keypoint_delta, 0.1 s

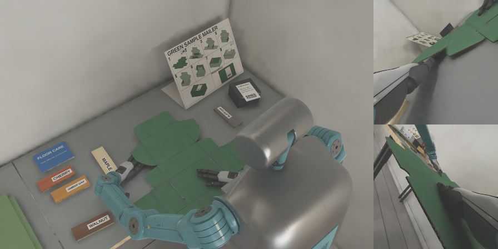R 148 1412 874, -33 94 12, -88 -35 32, 33, tips 56 104 74, 27 147 93, 5 157 97. L -227 1402 924, 13 94 31, -36 34 -87, 29, tips 55 -104 74, 27 -143 98, 4 -153 102. Base. Camera 2181, 1 75 66, 100 -1 0

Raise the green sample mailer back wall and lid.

R498504501494496502520509492t499500500i500495506m499495507 L501499502498502496502498504t501500501i500500500m500500500 B500500500
